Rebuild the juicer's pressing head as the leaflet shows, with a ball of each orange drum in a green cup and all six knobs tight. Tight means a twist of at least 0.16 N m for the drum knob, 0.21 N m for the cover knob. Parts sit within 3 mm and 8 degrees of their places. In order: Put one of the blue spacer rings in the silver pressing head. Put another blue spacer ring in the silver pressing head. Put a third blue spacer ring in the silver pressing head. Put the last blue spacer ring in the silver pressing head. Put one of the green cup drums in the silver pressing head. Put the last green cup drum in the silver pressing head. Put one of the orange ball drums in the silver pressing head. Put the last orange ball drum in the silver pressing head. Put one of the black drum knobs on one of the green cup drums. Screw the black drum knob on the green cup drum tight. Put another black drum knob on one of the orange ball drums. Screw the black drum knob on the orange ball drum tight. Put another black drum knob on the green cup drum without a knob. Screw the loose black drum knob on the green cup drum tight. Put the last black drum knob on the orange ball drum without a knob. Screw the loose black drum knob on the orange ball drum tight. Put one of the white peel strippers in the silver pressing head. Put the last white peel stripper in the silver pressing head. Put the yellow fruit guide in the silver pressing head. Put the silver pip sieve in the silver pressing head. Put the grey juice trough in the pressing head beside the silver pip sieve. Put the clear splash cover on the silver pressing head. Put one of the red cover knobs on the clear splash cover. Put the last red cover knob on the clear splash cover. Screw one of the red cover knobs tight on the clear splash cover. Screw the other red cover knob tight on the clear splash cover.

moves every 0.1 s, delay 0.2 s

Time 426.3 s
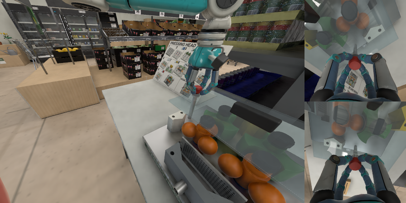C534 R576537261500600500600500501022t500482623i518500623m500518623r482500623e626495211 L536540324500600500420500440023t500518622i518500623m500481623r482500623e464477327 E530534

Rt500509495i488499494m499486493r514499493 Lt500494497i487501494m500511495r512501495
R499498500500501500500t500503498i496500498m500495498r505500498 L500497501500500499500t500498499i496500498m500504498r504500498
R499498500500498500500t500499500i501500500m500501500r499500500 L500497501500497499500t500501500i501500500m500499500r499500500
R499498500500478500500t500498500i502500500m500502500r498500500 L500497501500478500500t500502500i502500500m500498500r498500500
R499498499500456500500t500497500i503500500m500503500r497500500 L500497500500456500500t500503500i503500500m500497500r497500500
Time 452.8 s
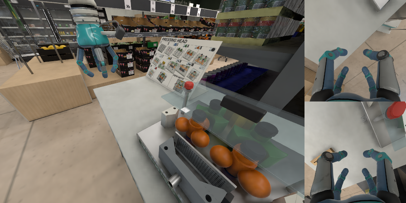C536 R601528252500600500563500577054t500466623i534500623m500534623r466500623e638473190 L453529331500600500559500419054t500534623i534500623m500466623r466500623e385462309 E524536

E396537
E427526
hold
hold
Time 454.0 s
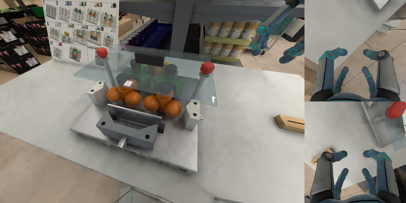C549 R568523309500600500506500600054t500466623i534500623m500534623r466500623e634468281 L401524286500600500595500469054t500534623i534500623m500466623r466500623e359457228 E488549

hold
hold
hold
hold
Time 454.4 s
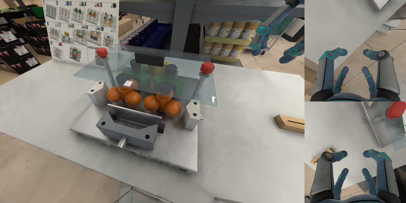C549 R568523309500600500506500600054t500466623i534500623m500534623r466500623e634468281 L401524286500600500595500469054t500534623i534500623m500466623r466500623e359457228 E488549

done
